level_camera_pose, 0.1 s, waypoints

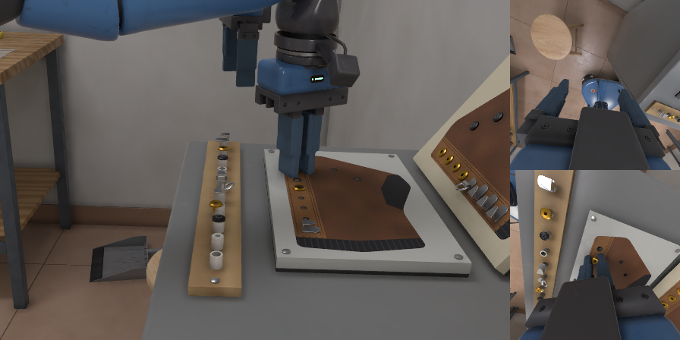R 63 254 640, 1 100 0, 85 -1 52, 12. L -16 215 931, 0 100 0, 24 0 -97, 94. Base. Camera 266, 2 38 92, 100 -5 0
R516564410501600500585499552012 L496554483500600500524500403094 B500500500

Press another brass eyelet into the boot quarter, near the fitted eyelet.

R516566410500600500585500552000 L497554483500600500524500403094 B500499500
